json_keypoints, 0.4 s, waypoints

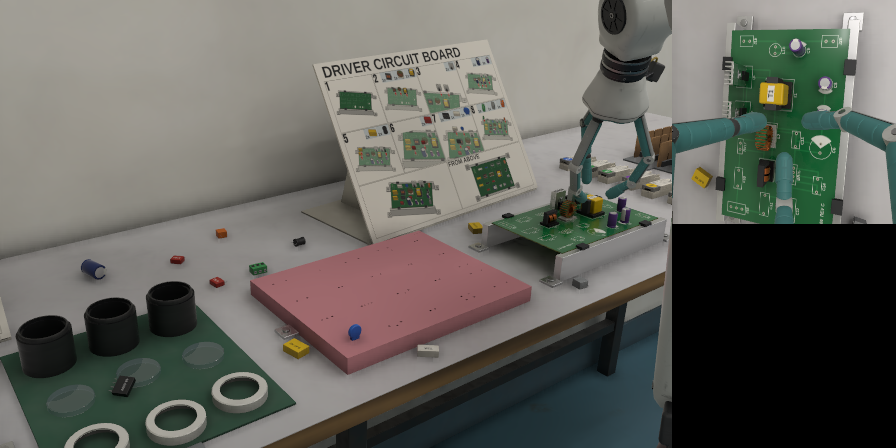R 212 -641 95, 13 -34 -93, -57 74 -35, 35, tips 0 -24 199, 21 12 199, -21 12 200. Base. Camera 47 425 457, 46 -80 -38, -87 -50 0
{"arm": {"points": [196.2, -600.9, 207.0, 227.5, -661.8, 104.5, 195.6, -620.6, 85.4], "thumb": [0.0, -24.0, 199.2], "index": [21.0, 12.2, 199.3], "middle": [-20.8, 12.2, 199.7]}, "base": [0.0, 0.0, 0.000]}

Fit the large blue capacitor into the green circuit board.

{"arm": {"points": [252.7, -618.3, 273.7, 276.5, -632.6, 153.8, 229.8, -603.3, 153.7], "thumb": [0.0, -23.8, 199.9], "index": [20.7, 12.2, 199.3], "middle": [-20.8, 12.3, 199.6]}, "base": [-0.2, 0.0, 0.000]}
